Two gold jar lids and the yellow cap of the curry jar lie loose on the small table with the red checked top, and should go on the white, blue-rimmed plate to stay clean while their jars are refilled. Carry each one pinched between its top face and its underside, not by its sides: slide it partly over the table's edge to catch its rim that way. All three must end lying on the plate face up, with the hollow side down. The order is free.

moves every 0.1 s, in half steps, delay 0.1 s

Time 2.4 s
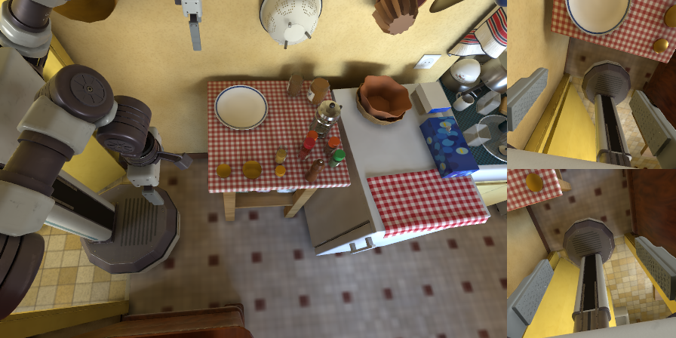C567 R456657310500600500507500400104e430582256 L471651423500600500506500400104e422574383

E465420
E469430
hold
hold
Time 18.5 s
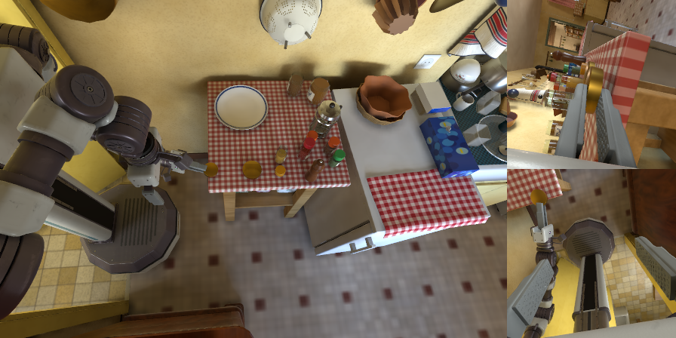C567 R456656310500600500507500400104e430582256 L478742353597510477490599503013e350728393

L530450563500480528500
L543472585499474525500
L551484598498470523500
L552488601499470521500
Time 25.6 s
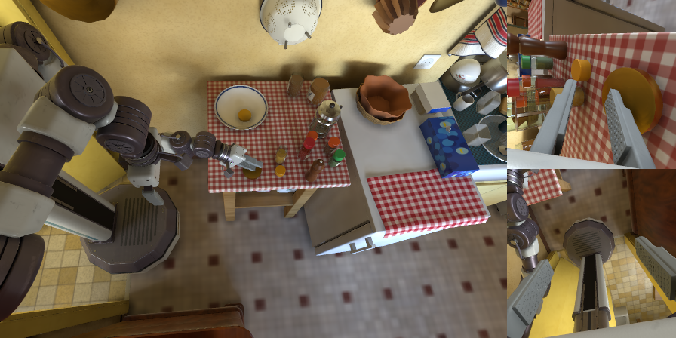C567 R456656310500600500507500400104e430582256 L525741355585550488450586508036e400719378

L447504499e462520526
L426504498e443526521
L412504495e428526509
L408504495e424524508
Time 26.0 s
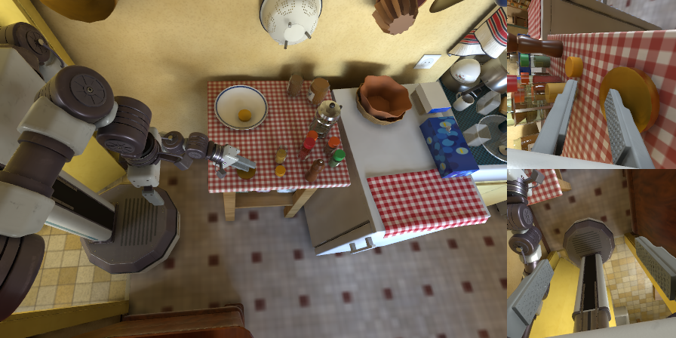C567 R456656310500600500507500400104e430582256 L517741355586550488451587507034e394723382

L408504495e423520507
L408506495e423518505
L410506496e426514504
L416504496e428510503
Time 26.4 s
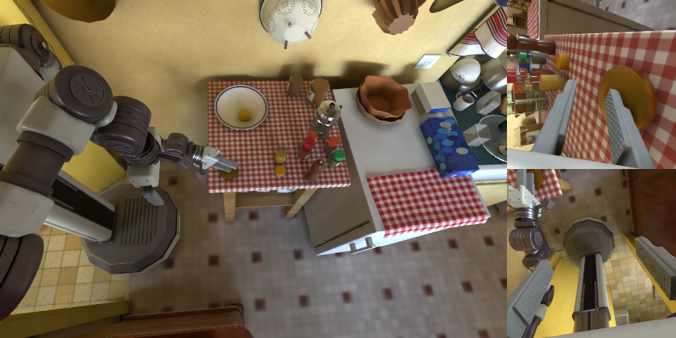C567 R456656310500600500507500400104e430582256 L500741354586550487451587507034e378727383

L430504497e440506501
L452504497e461502500
L475504499e480502501
L487504500e491500501
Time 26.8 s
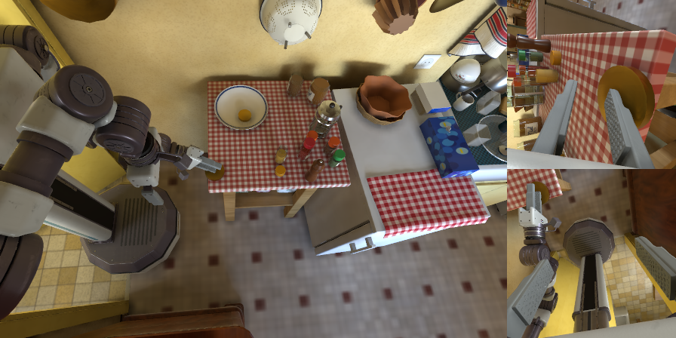C567 R456656310500600500507500400104e430582256 L487741353586550488451587507034e367728383

Le498502499
hold
hold
L489484502498500493500
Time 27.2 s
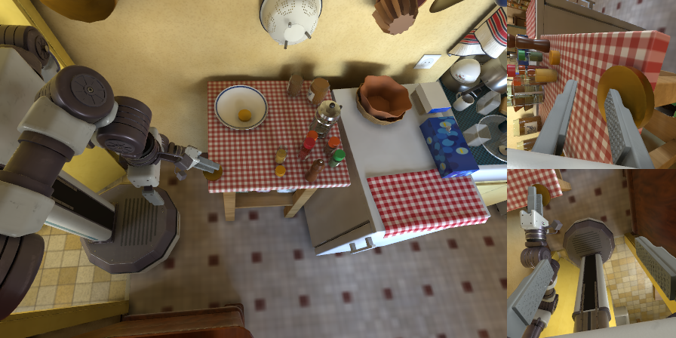C567 R456657310500600500507500400104e430583256 L486742353586550488451587507034e366729383

L479468505497500486500
L457466507496500475500
L437478508496500466500
L424496508495500462500
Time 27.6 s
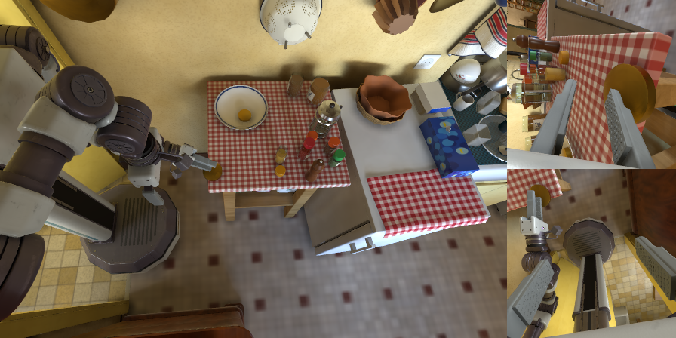C567 R456656310500600500507500400104e430582256 L482737354590542487458591506036e360729385

L431510508494500459500
L451542505493500461500
L476568502494502464500
L507560498495502473500
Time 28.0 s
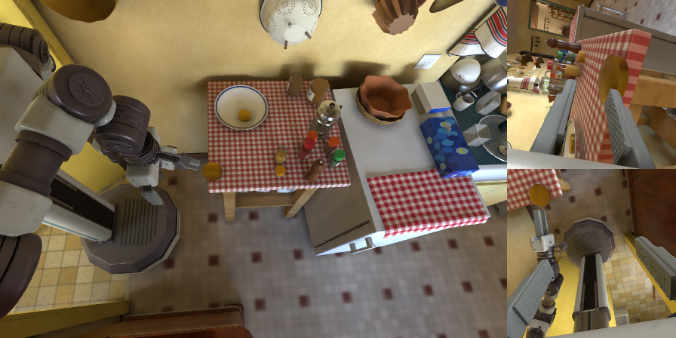C567 R456656310500600500507500400104e430582256 L470740355598517486483599502036e344727394

L529532498498500482500
L540508496497500490500
L534500494500500496500
L520498497
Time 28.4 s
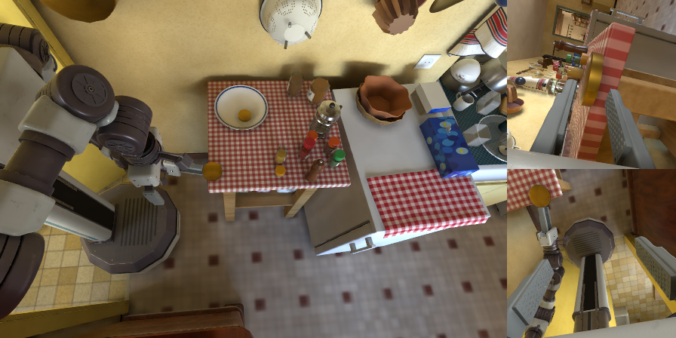C567 R456657310500600500507500400104e430582256 L474748354599503485497600500036e349728393

L507498498501500498500
hold
hold
hold
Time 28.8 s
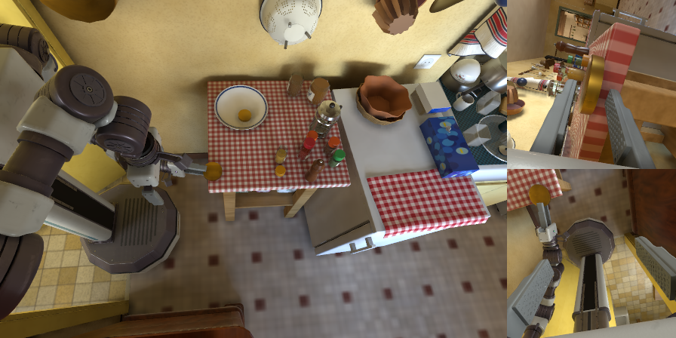C567 R456656310500600500507500400104e430582256 L477748354599501485499600500036e352728392

L503498499500500500484
L505496498500500500473
L504498500
hold
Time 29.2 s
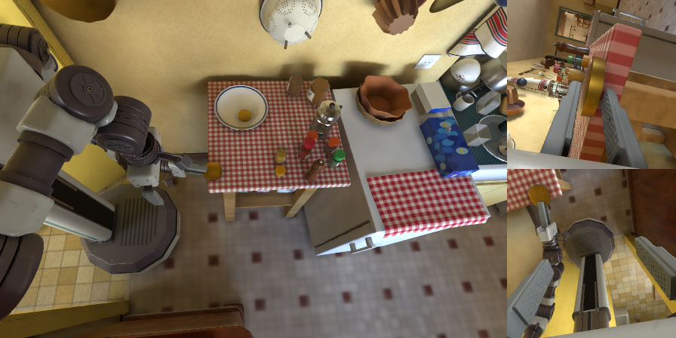C567 R456656310500600500507500400104e430582256 L478748353599502485498600501022e352728392

hold
L497500501
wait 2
L497498501
L497492501501500503500
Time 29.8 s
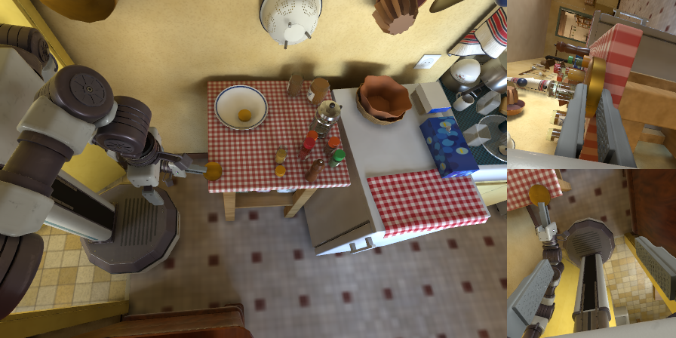C567 R456656310500600500507500400104e430582256 L478748354599501485499600500013e353728392

L497472501500500511500
L499450504502500518500
L507434520503496527500
L518432543501490530500
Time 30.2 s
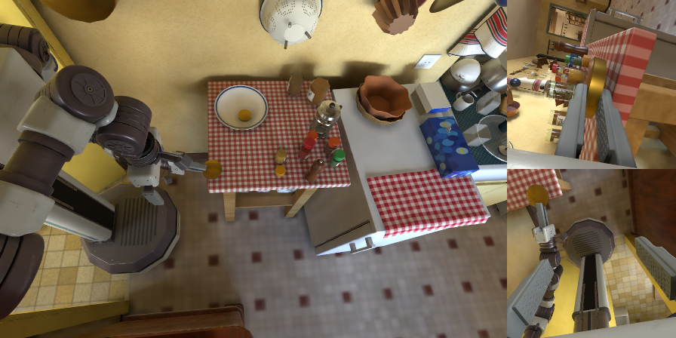C567 R456656310500600500507500400104e430582256 L478742354598510485490599502013e351728393

L528448573500484528500
L537472595499480521500e537502499
L541486607498478516500
L542486610498478516500
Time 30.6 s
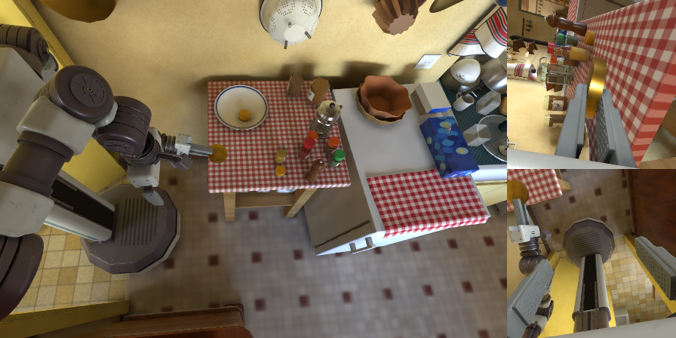C567 R456656310500600500507500400104e430582256 L484733369596527496473596499013e355729393

L540488609497478518500
L541492607497478518500
L543496608498478516500
L542498610499478515500
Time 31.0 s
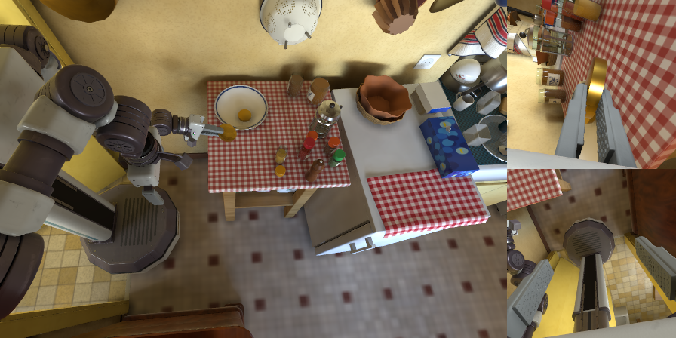C567 R456656310500600500507500400104e430582256 L493731390592539509462592493013e366729396

L542500610499478515500
L541504607498480516500
L541506607498480516500e566484523
L539508607497480514500e564482522
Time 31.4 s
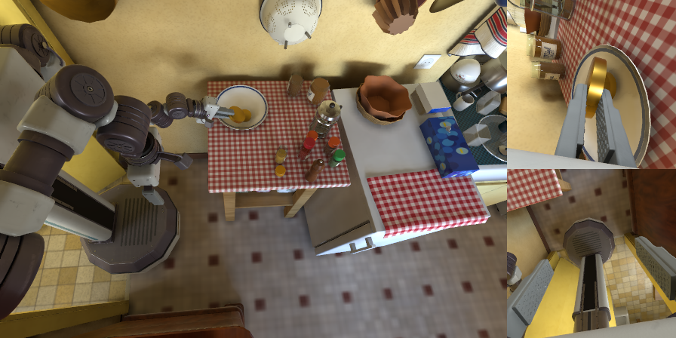C567 R456656310500600500507500400104e430582256 L501732411585548521454588486013e378727402

L539510602498482512500e564480522
L534510596500482513500e561478525
L526506574500486511500
L516502549500492506500
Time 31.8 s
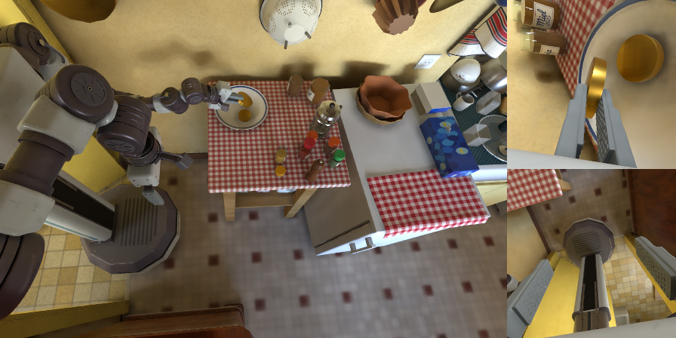C567 R456656310500600500507500400104e430582256 L509734431577556531448583479013e390723407

L507500522499496502500
hold
hold
hold
